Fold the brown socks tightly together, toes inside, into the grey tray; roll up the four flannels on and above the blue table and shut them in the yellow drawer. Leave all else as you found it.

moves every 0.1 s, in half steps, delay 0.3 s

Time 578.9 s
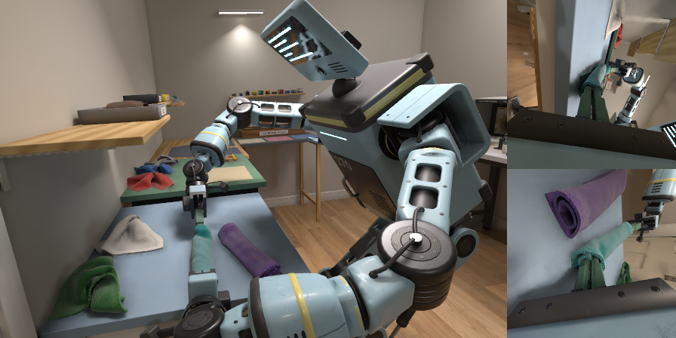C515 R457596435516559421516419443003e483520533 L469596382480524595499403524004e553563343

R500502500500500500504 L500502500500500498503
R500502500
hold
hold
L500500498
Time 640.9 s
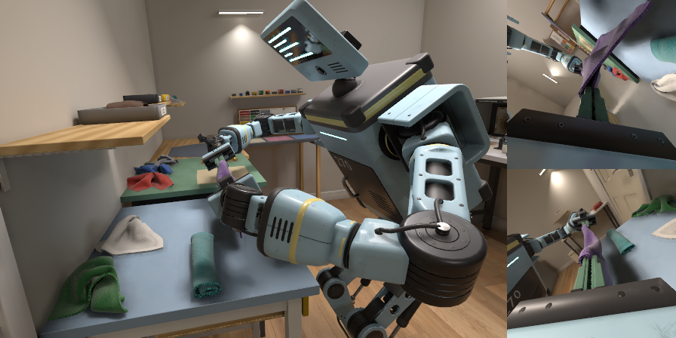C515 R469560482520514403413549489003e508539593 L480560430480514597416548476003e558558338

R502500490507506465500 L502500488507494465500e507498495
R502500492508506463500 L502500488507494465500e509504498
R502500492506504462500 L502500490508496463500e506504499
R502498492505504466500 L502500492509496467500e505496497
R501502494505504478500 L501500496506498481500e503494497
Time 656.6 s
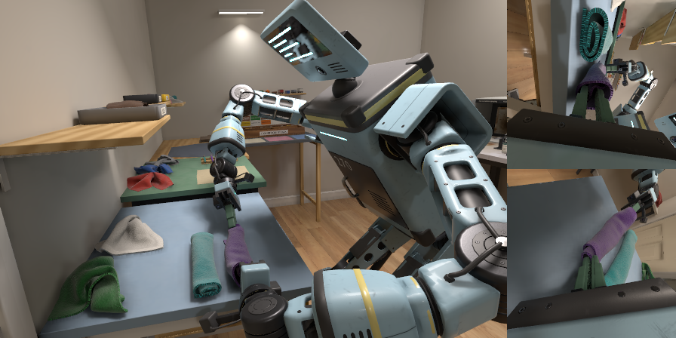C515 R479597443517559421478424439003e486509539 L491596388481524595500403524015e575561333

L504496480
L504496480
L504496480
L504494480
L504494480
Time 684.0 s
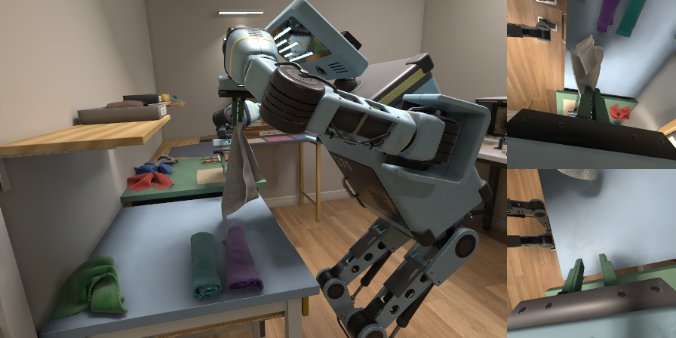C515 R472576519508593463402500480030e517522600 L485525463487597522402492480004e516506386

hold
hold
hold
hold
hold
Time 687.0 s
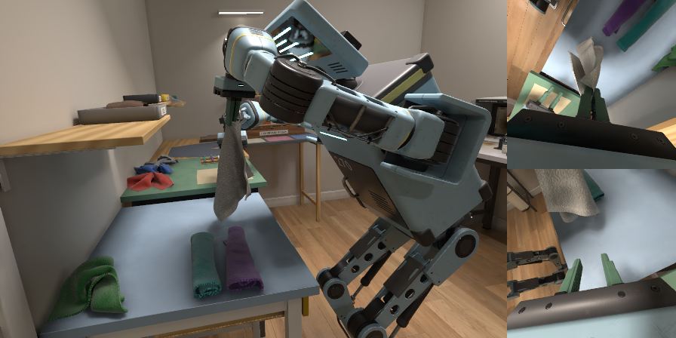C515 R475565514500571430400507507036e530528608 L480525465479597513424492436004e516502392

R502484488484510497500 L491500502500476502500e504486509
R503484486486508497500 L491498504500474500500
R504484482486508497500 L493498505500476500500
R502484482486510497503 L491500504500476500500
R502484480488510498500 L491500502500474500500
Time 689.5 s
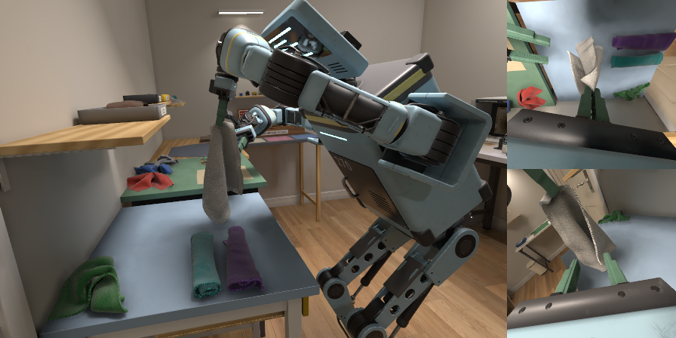C515 R477550495479533408409526531045e533530609 L472525469476597493494492401004e517496406

R484508478505502503496e472484486 Le502496500
R485510476507502504500
R487510475507502504500 L500500500
R487510475
R487512475502502502497
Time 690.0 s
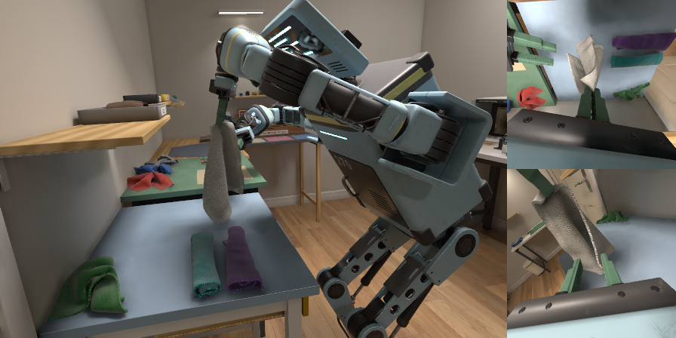C515 R474551491477535409409524532035e528528607 L472524469476597493494492401004e517495406

R487512475
R489510475502500500500
R491512474
R493512474
R494510480
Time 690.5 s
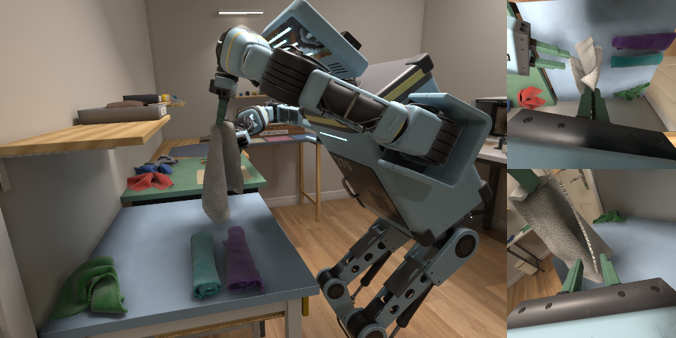C515 R470555483475538411409521535032e518524601 L472524469476597493494492401004e517496406

R495506487
R497504493
hold
hold
hold
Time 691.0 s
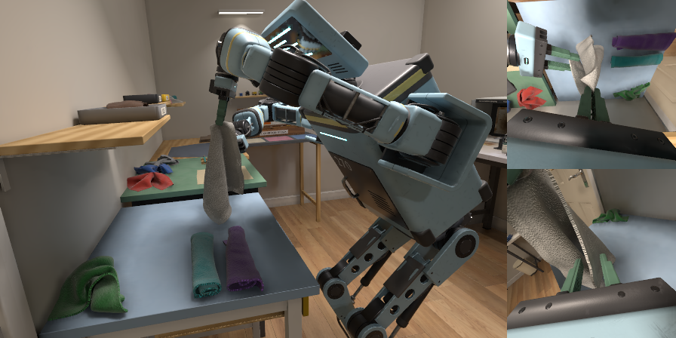C515 R469557478475539411408521534032e513522597 L472524469476597493494492401004e517496406

hold
hold
R500500500500500500496
hold
R500500500500500500494
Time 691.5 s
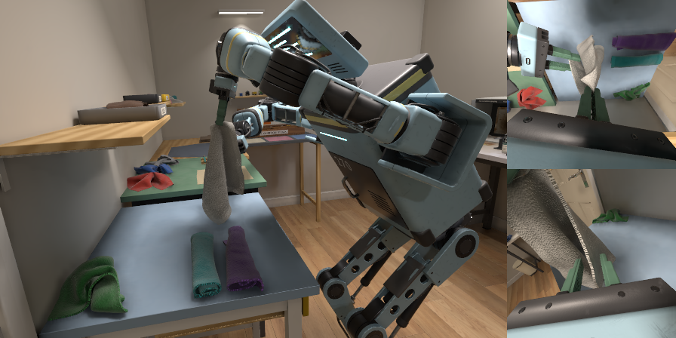C515 R469557478475539411408521534032e513522597 L472524469476597493494492401004e517496406

hold
R500500500500500500493
hold
R500500500500500500495
hold
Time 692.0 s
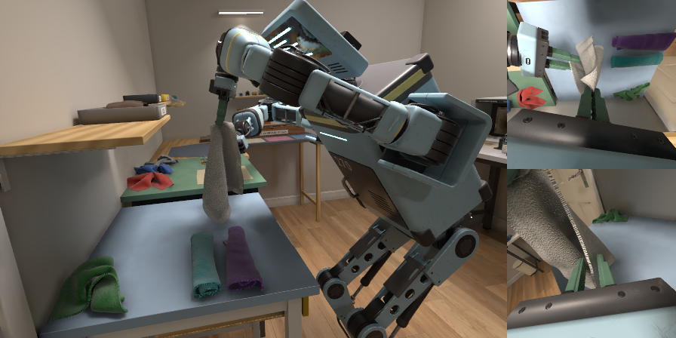C515 R469557478475539411408521534022e513522597 L472524469476597493494492401004e517496406

R500500500500500500497
hold
R500500500500500500505
hold
hold
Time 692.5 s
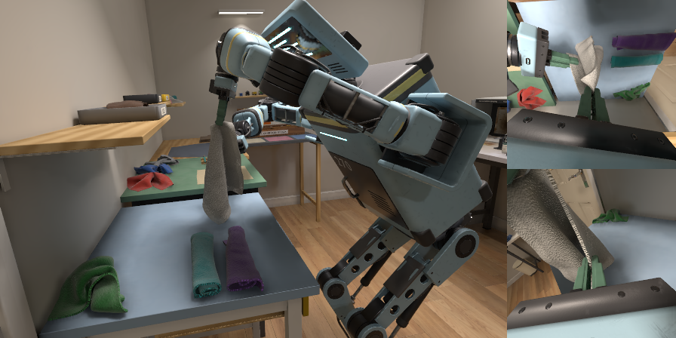C515 R469557478475539411408521534005e513522597 L472524469476597493494492401004e517496406

hold
R500500500500500500495
R500500500500500500495
hold
hold
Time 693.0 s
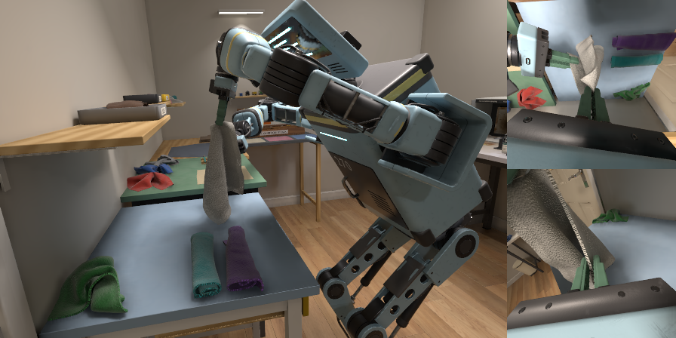C515 R469557478475539411408521534009e513522597 L472524469476597493494492401004e517496406

hold
R500500500500500500490
hold
hold
hold
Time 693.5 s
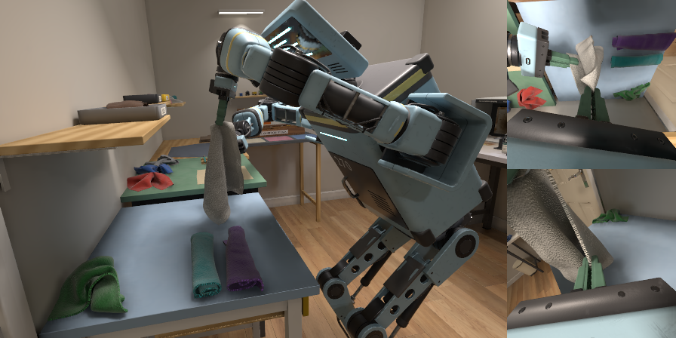C515 R469557478475539411408521534004e513522597 L472524469476597493494492401004e517496406

hold
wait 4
R501496506504498501500 L502500498500506498500
R503494513510494502500 L503502497500512498500
R504492519518490502500 L506504493500520498500
R505488526522486503500 L508506491498528498500
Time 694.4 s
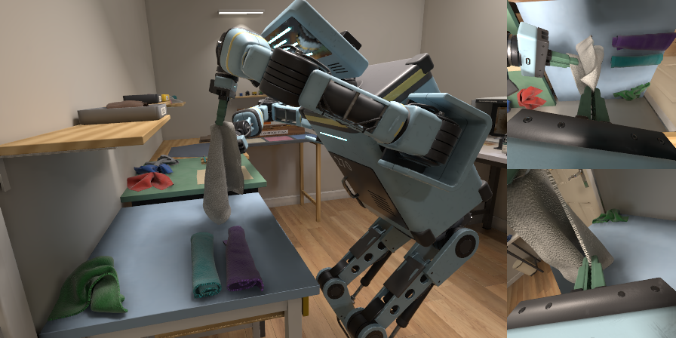C515 R469557478476539411408520534003e514522597 L472524469476597494492492401004e517496406

R506486528522486503500 L508506490499530496500
R508486528522484503500 L510508492499532496500
R509488526524484503500 L512508492499532496500e501504478
R509486526524486503500 L514508493499532496500
R509486524524486503500 L514508493499532496500
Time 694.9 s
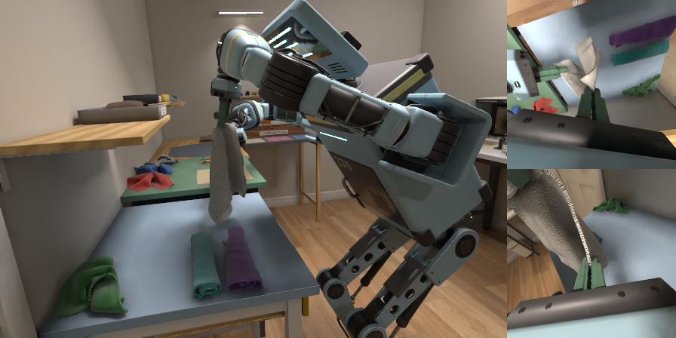C515 R470554484484553417405513527003e515522599 L474526467478598498471492405004e516498402

R508486522524484503500 L513510495501530496500
R508486522524484503500e492476488 L515510497501530496500
R508486522524486503500e494474489 L517510497499532496500e503500484
R510486521522486503500e490482488 L516510499499532496500e507492485
R510486519522486503500e486490487 L518510500499530496500e505498485
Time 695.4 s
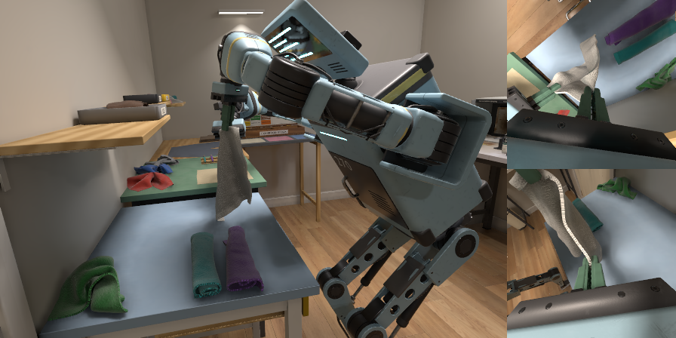C515 R473550491493570429401506515003e515517598 L478528465482598504444493418004e516500396

R512486519524486503500e487488485 L518510500499530496500
R517486518524484503500e487488485 L521514498499532496500
R519482516524484503500e487488485 L523514499499532496500
R519484516524486501500e485486483 L522514501501530496500
R521484517524486503500e486486481 L522514501501530496500
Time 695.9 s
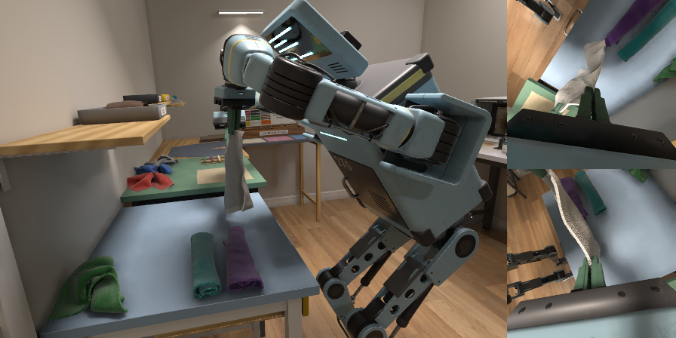C515 R476547497499584446400501502003e513513595 L483532465488599508422495438004e516501393

R523484515522484503500e485492483 L525514499499532496500
R526482514522484503500 L527518500499532496500
R524482511522486503500 L526516501499530496500
R521486508520488502500 L522512501499524496500
R515490507514492501500 L516508499498518498500
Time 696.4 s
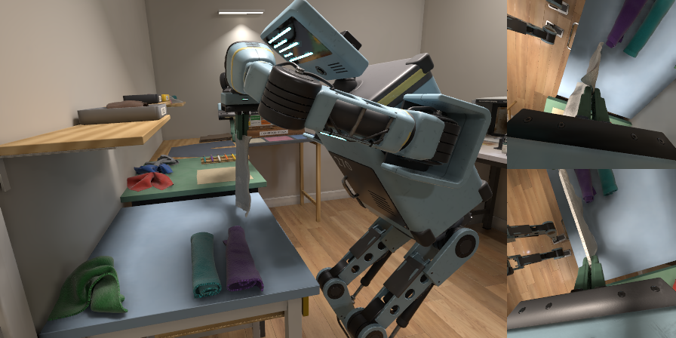C515 R482542501504594465401499488003e509510590 L489535465494599510407498464004e515505390

L508506500
R502498502502498500500
L500500498500500500500
hold
hold
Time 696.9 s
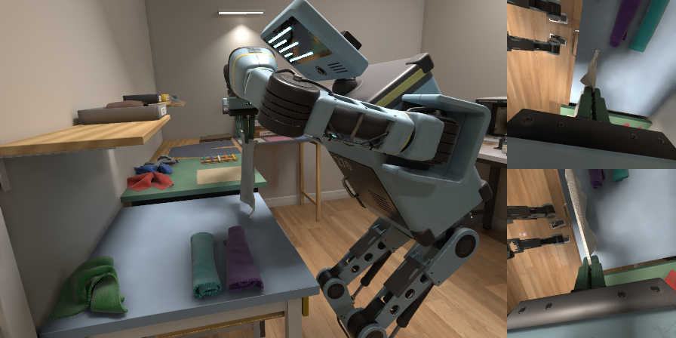C515 R486539503504597478402500480003e508505586 L494538465498599511402500479004e515508389

hold
hold
hold
hold
hold
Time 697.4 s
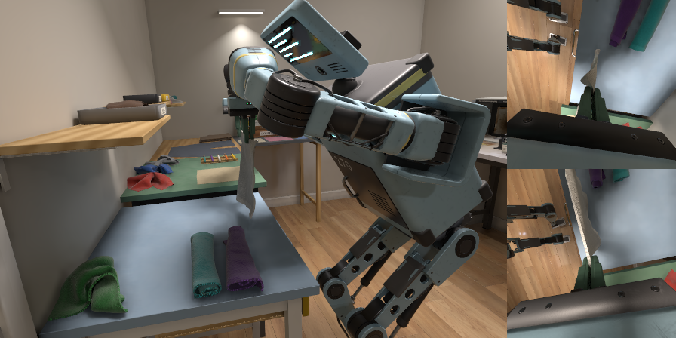C515 R486539503504597478402500480003e507505586 L494538465498599511402500480004e515508389

hold
hold
hold
hold
hold
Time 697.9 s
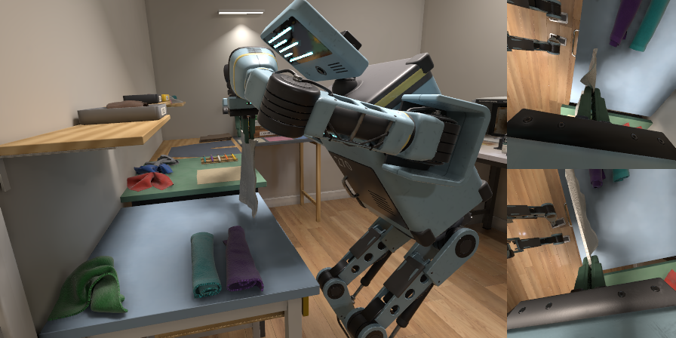C515 R486539503504597478402500480003e507505586 L494538465498599511402500480004e515508389

hold
hold
hold
hold
hold
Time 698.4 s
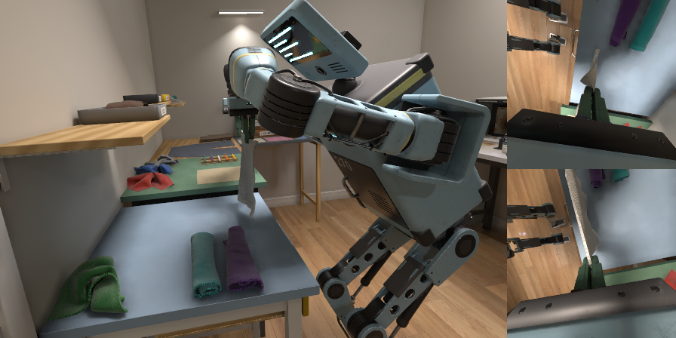C515 R486539503504597478402500480003e507505586 L494538465498599511402500480004e515508389

hold
hold
hold
hold
hold
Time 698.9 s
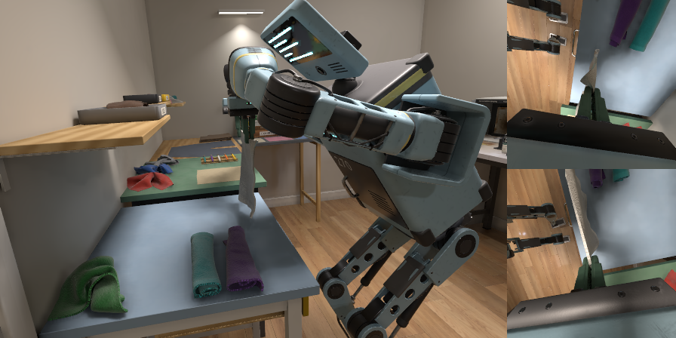C515 R486539503504597478402500480003e507505586 L494538465498599511402500480004e515508389

hold
hold
hold
hold
hold
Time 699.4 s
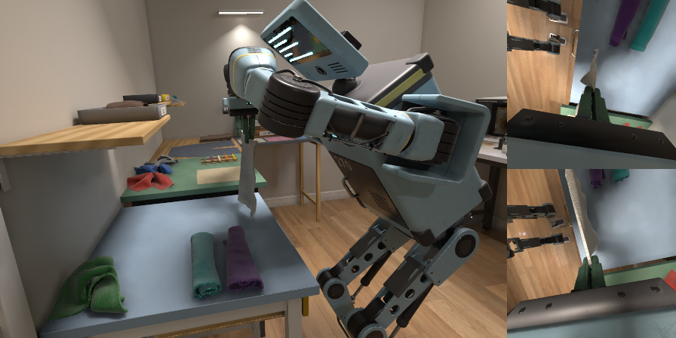C515 R486539503504597478402500480003e507505586 L494538465498599511402500480004e515508389

hold
hold
hold
hold
hold
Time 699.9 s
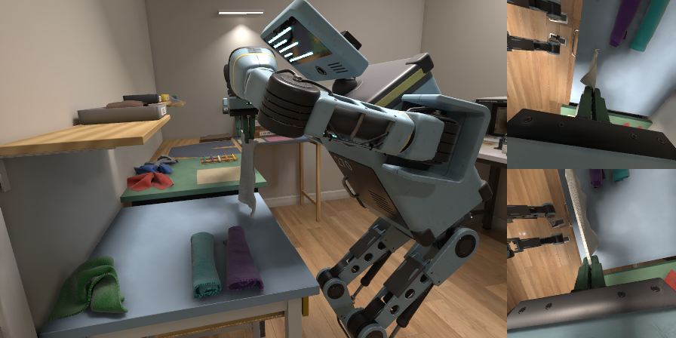C515 R486539503504597478402500480003e507505586 L494538465498599511402500480004e515508389

hold
R502502500 L500502498
R510504502504500501500 L510502500502500500500
R522506505510500502500 L522504503506500501500
R536508506516500501500 L535506507510500502500
R546510506520500502500 L545508510514500503500
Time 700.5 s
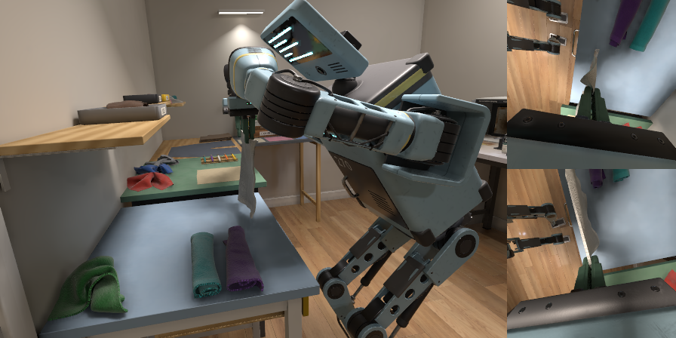C515 R486539503504597478402500480003e507505586 L494538465498599511402500480004e515509389

R549512508520500504500 L551508511514500503500
R551512509516500503500e494498491 L551508511512500501500e504506480
R553512509510498500500e492510498 L550510513
R551512511 L550510513
R550514513500500500500 L550512513
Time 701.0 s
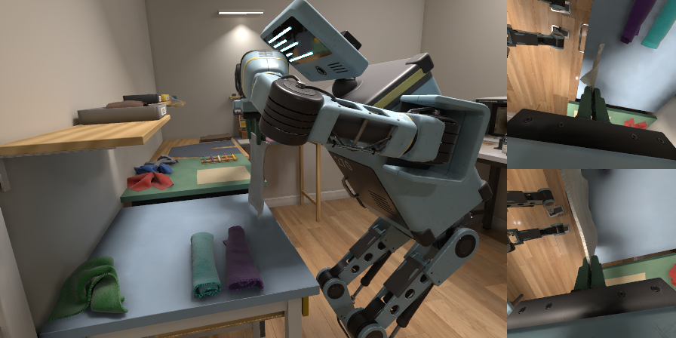C515 R496542505501600492402500480003e507502584 L504540467495598521402500480004e515512383

R551516511 L551516511
R549520508501500496500 L549520510500500498500
R543524509501500494500 L545526510501500494500
R529536506501500494500e491528504 L529536506501500494500
R512544502499500494500 L512544502501500494500
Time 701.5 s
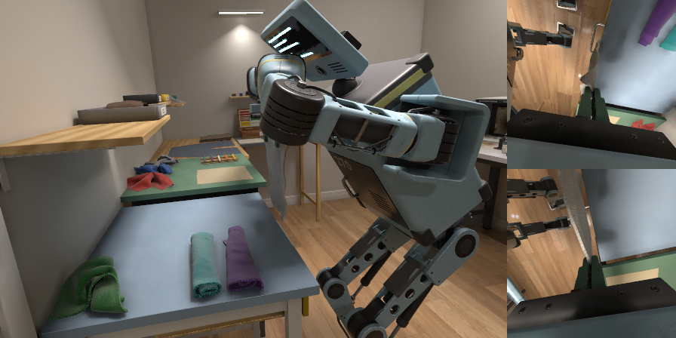C515 R511546508501600497402500480003e508504586 L519544471495597523402500480004e515511384

R486538497 L486538497500500498500
R467526493500498502500 L465526493
R453512490501498506500 L453512490499502504500
R447504489499500506500 L447506489499500506500
R445500488499500506500 L445502488498500508500e505498487
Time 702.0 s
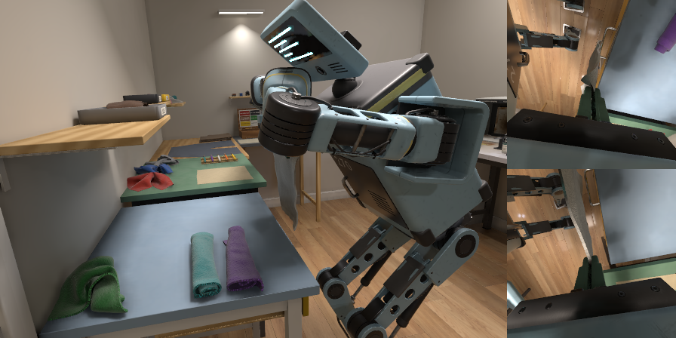C515 R515554509505600497402505480003e506510587 L523553471499597524402504479004e514517384

R445500490499500506500 L445500488498500508500
R445500488499500506500 L445498488499500506500
R447500489498500508500e492498488 L445498488499500506500
R447498489e492494488 L445498488499500506500
R447498489499500506500 L447498489499500506500
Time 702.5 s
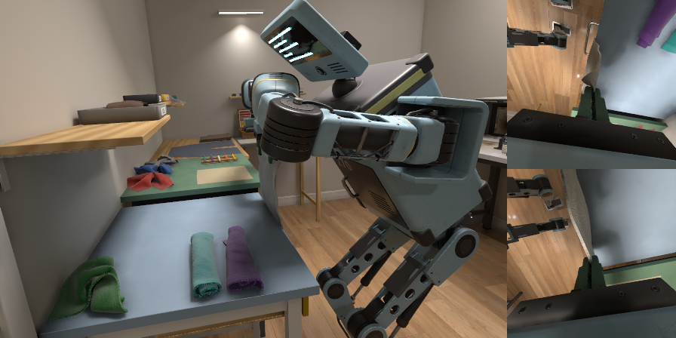C515 R500556505500600496402499480003e503513584 L508554468494597523402499480004e515519380

R445498490498500508500 L445500488498500508500
R445498490 L445500488
R447498489499498506500 L447498489501500506500
R447500489498500508500 L447498489500500508500
R445498488498500508500 L445498488498500508500
